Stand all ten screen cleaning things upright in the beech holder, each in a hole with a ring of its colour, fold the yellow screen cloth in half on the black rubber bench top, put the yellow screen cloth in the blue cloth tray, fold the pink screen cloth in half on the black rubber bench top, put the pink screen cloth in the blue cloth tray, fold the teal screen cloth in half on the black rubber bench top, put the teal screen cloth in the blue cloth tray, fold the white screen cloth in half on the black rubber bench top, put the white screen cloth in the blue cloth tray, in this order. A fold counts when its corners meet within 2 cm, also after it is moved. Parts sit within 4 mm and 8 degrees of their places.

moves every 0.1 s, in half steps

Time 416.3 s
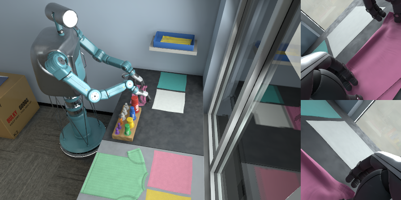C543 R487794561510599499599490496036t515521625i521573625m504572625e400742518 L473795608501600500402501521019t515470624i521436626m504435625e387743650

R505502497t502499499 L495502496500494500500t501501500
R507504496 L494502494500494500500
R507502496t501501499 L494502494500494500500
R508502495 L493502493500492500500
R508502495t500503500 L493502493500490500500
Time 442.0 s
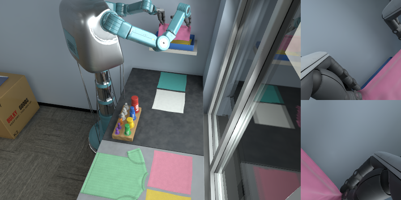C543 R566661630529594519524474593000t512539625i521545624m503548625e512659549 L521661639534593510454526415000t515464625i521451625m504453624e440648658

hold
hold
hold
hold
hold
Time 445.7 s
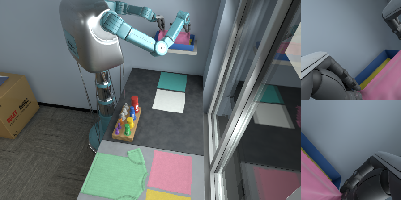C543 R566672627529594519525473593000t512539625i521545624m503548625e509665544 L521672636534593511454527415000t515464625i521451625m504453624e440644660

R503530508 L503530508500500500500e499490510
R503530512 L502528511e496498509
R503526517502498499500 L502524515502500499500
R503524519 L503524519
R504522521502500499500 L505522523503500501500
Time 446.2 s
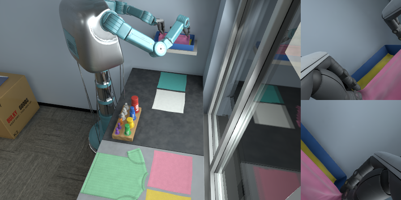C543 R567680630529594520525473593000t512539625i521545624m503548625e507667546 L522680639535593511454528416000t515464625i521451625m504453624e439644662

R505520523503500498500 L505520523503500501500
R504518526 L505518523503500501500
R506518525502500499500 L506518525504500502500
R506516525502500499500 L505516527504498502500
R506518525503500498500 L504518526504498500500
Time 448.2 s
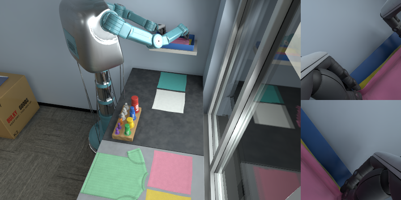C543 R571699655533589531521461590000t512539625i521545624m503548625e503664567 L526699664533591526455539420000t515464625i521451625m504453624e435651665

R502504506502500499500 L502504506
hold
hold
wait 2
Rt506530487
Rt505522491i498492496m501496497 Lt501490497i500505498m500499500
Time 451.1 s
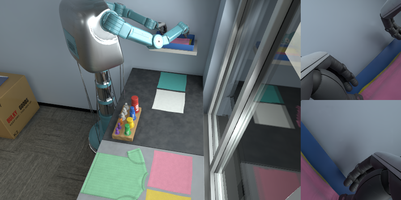C543 R571695655533589532521460589016t515531624i521562625m504562625e504664565 L526695663533591527455540420016t515469625i521437626m504437625e436650666

R498470482 L494472483498500501500
R497476476497500502500 L489476476497500502500
R497484469 L484482470496500500500
R496488464495502503500 L481488467493502500500
R496490460493502504500 L480492465493502500500e500496504
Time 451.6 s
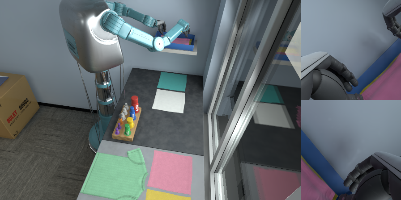C543 R571688647532590529522463590016t515531624i521562625m504562625e505666559 L523688656533591523455537419016t515469625i521437626m504437625e436648667

R497490462495502503500 L480492465493500500500
R498494463495500503500 L481492467493500500500
R499492468494500502500 L484494470494502502500
R497494473 L484496475494502502500
R498496478497502502500 L487496480
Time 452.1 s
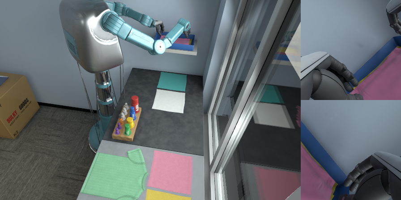C543 R570686638531592524523468592016t515531624i521562625m504562625e507667552 L519686648533593517454532417016t515469625i521437626m504437625e436648667

R498498482 L490496485496500500500
R500498488498500501500 L495498489
R500498493498500501500 L497498495
R501498497 L498498497
hold
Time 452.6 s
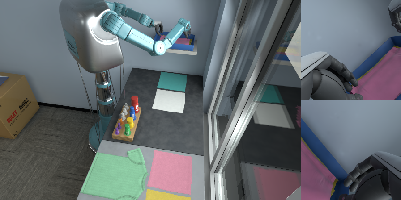C543 R570686635530593523524470592016t515531624i521562625m504562625e507668550 L517686645533593516454530417016t515469625i521437626m504437625e436649667

hold
hold
R500500496t500494500i500506500m500506500 L501500497t500505500i500495500m500495501
R496500490500502500500t500491500i500509500m500509500 L501500494500502500500t500509500i500491500m500491501
R494500483498504501500 L501500490498504501500m500492500
R491500475498506501500 L499500484498506501500
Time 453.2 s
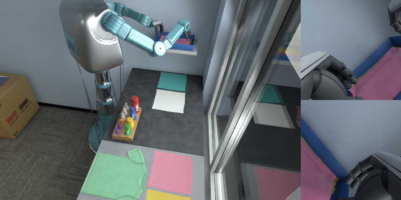C543 R570686634530593522525470592028t515525624i521568625m504568625e507669548 L517686644533593515453530417027t515474625i521432626m504431626e436649666

R486500464498508501500 L499500477499508503500
R483500454498510501500 L501500471499508503500
R481500444499512503500 L499500465498510501500
R479500437498514504500 L500500462498514501500
R476500432498516504500 L499500458498516504500e505494492
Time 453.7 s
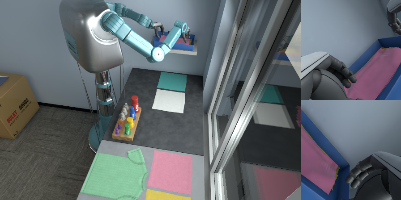C543 R565686620530594518535472589034t515522624i521571625m504571625e504673537 L517686636533594511445528422034t515478624i521429626m504429625e437649664

R473500432498516504500 L498500456498514504500e507492489
R476500432498514504500 L498500456498514504500
R477500434498514504500 L500500460498514504500
R480500442497514502500 L501500464497512502500
R483500451497512502500 L500502469498510501500
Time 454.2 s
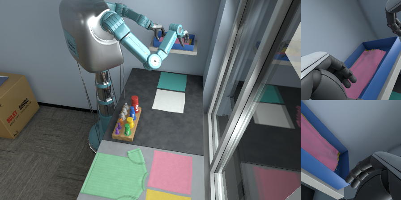C543 R560686602530595512547475584034t515522624i521571625m504571625e499676522 L518686625531595505435525428034t515478624i521429626m504429625e439648661

R487500461497508502500 L498502475498508501500
R490500469499506503500 L500500481498508501500
R492502479 L501498487
R495500489500504500500 L500500493
R498500494
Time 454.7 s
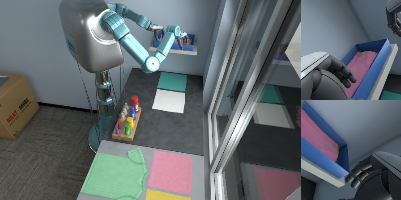C543 R557686595530595509552476582034t515522624i521571625m504571625e496677516 L518686620530595502431524432034t515478624i521429626m504429625e439649659

L500500500
hold
hold
B496497501
B487490504
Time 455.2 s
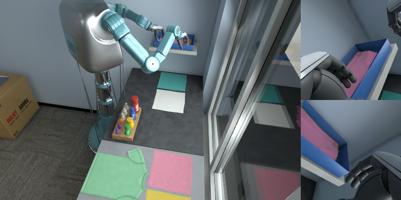C543 R557686594530595509553476582034t515522624i521571625m504571625e496677515 L518686620530595502431524432034t515478624i521429626m504429625e439649659

B476481508
B469475510
B471476510
L501500497501502502500 B480484507
hold
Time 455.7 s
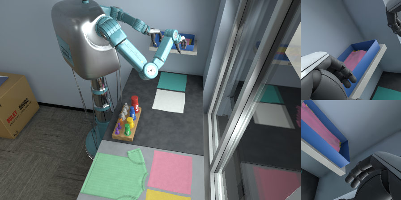C543 R552685580529595510550475583034t515522624i521571625m504571625e494677501 L512685604530595504433524430034t515478624i521429626m504429625e433649643

R502502515498500501500
R501502509
hold
hold
hold
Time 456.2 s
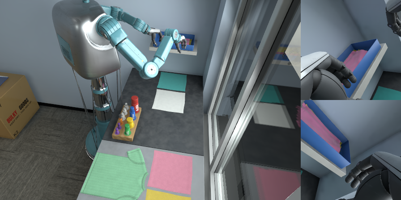C543 R552686582529595510550476583034t515522624i521571625m504571625e494677502 L512686606530595503432523430034t515478624i521429626m504429625e433648643

hold
hold
hold
L499500498
hold
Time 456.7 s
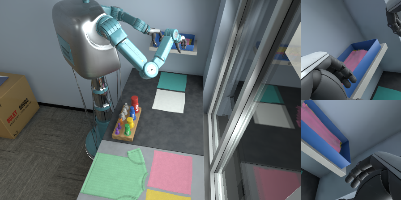C543 R552686582529595510550476583034t515522624i521571625m504571625e494677502 L512686606530595503432523430034t515478624i521429626m504429625e433648643

R501504502 L501504502e498514497
R500514500e502508496 L500514500e493538493
R500526500e505518492 L499526498e491560489
R500536500e506530494 L500534500e493572488
R500544500e506538494 L502544499e491578486
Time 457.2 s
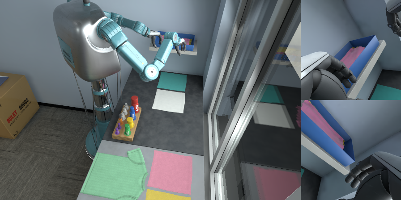C543 R552692582529595510550476583034t515522624i521571625m504571625e495680500 L512692606530595503432523430034t515478624i521428626m504429625e431659641

R500552500e503542493 L501552502e490580485
R500554500e500542493 L500554500e491578486
R500548500e502542496 L500548500e494570490
R500546500e502542496 L499546498e495566489
R500542500e503540498 L500544500e496560490
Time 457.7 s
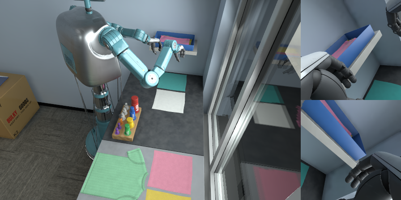C543 R553704582529595510550476583034t515522624i521571625m504571625e495692499 L512704606529596503432523430034t515478624i521428626m504429625e429679638

R500542500e503538498 L502542499e496558490
R500540500e505538497 L500540500e497556492
R500544500e505540497 L500544500e497558492
R500542500e506540498 L501542502e497558492
R500542500e505540497 L500542500e499558491
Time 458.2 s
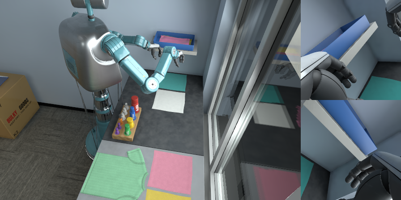C543 R552717582529595510550476583034t515522624i521571625m504571625e496702498 L512716607530595503432523430034t515478624i521428626m504429625e429694636

R502542499e505540497 L500542500e499558491
R500542500e505540497 L500544500e498560489
R500542500e506540498 L500542500e498560489
R500544500e505540497 L500542500e498560489
R500544500e505540497 L500544500e497560488
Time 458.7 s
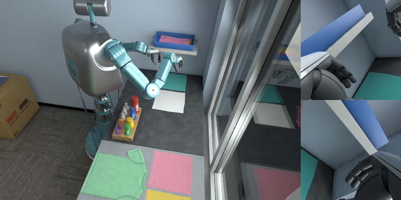C543 R553728582529595510550476583034t515522624i521571625m504571625e498713497 L512728607530595503432523430034t515478624i521428626m504429625e428710633

R500542500e505540497 L500544500e496560486
R500542500e505538497 L500542500e497560483
R500540500e507536496 L499538498e495560482
R500534500e510534496 L499532498e497558481
R500522500e511528495 L500524500e499550479
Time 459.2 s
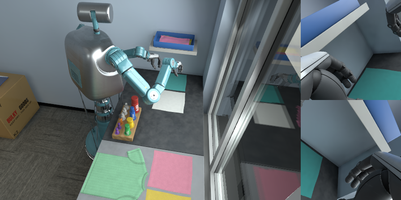C543 R553738582529595510550476583034t515522624i521571625m504571625e499723496 L512738606530595503432523430034t515478624i521428626m504429625e427726629

Re508512495 Le495534477
hold
R499500498 L499500498
hold
hold
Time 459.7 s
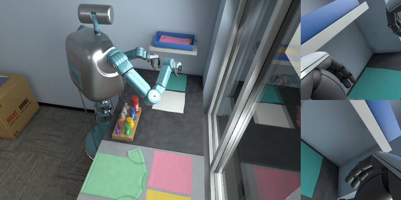C543 R553738582529595510550476583034t515522624i521571625m504571625e500724495 L512738606530595503432523430034t515478624i521428626m504429625e427730626

hold
R498504501 L500504500
R498514501e503508498 L500514500e512498526
R501530502e507518493 L500530500e526498552
R503546501e509528492 L502544503e533500564
R503552501e508534490 L501550502498500501500e533500560
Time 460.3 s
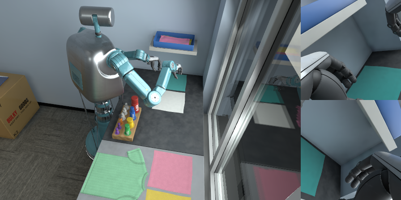C543 R553744582529595510550476583034t515522624i521571625m504571625e501728494 L512744606530595503432524430034t515478624i521428626m504429625e431730634

R500550500e506534491 L500550500e534496554
R499540498e509532492 L500542500e535486549
R499526498e512524493 L500526500e539472544
R499508498e510508494 L500508500500500500500e530458533
R500498500 Le515468516
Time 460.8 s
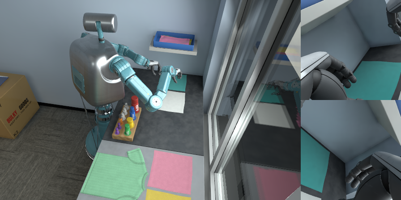C543 R553753582529595510550476583034t515522624i521571625m504571625e504734492 L512753606530595503432523430034t515478624i521428626m504429625e439725647

hold
hold
hold
R501504502 L501504502
R500506504 L500506504e503490505
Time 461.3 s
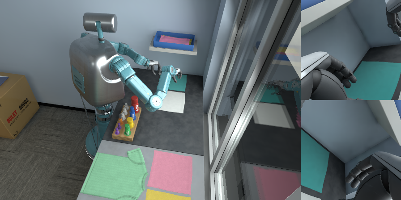C543 R553753582529595510550476583034t515522624i521571625m504571625e504734492 L512753606530595503432523430034t515478624i521428626m504429625e440723647

R505510511498498501500 L503510508e503486508
R508516516 L505514511499498503500e503490508
R508522521498498501500 L507520515499496503500e499498506
R512526526498498501500 L507526519498496501500
R513530532497496502500 L509530522498496501500
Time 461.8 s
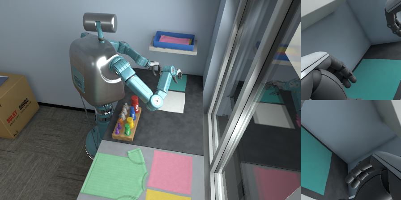C543 R554757587528596509549478584034t515522624i521571625m504571625e505737497 L514757610529596503434522428034t515478624i521428626m504429625e440722649

R515536538498496504500 L511536524498494504500
R520540542498496504500 L513542527498494504500
R522544545497496502500 L515544531497494502500
R520546547497496502500 L514546534497494502500
R518546548497494502500 L514546534498492504500
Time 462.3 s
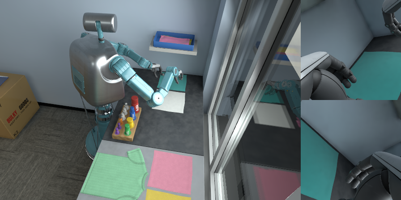C543 R559768598525597507546482587034t515522624i521571625m504571625e506741510 L517768617526597502437518424034t515478624i521428626m504429625e437726650

R521544548497494502500 L514546534496492505500e496508500
R522544550496494505500 L516542533496492505500e497504499
R523538554496494505500 L516538537496492505500e499504498
R524532556493492504500 L517534539496490505500
R525530558493492504500 L518528540496488505500
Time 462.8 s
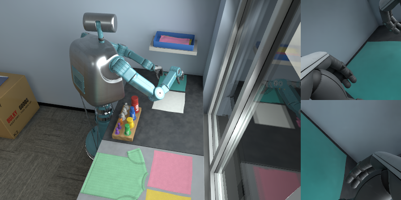C543 R564778610521598504542487590034t515522624i521571625m504571625e509742526 L520778626522598501442513420034t515478624i521428626m504429625e436728649

R526528559494492506500 L518526540494488506500
R526526559494492506500 L518528540494488506500
R526526557492490505500 L518528540494488506500
R524526553493492504500 L518524536496488505500
R520526547496494505500 L515522531496490505500
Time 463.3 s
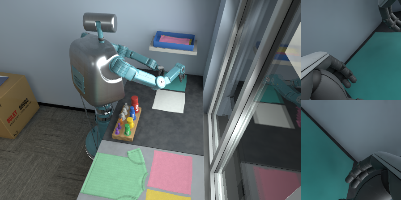C543 R570785626516599499535495594034t515522624i521571625m504571625e511734549 L524785636516599498451506413034t515478624i521428626m504429625e438727645

R516526533496496505500 L509524522498492504500
R510526520497496502500 L506526517499494503500
R505526508 L505524508
R502524503 L502522503
R500518500 L500516500
